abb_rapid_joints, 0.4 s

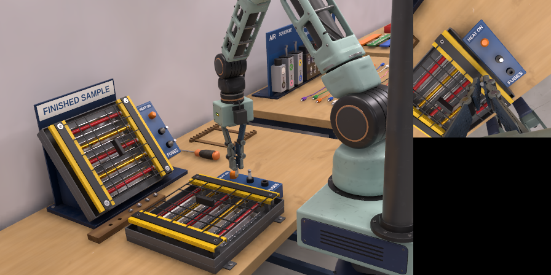R joints 12 31 -9 112 8 37 1, 458 -145 134, 1 1 -100, -45 -89 -1, 9. Torso joints 453. Base. Camera -316 909 714, 60 -72 -36, -79 -61 -8
MoveAbsJ [11.7,30.5,-8.9,112.4,8.1,37.5,1.1], vmax, fine, tool0;
g_MoveTo 8.5;
Set_torso [452.9];
Set_base [0.0,0.0,0.0];

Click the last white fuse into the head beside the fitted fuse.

MoveAbsJ [20.0,30.4,-9.5,116.6,8.7,33.4,-6.8], vmax, fine, tool0;
g_MoveTo 0.0;
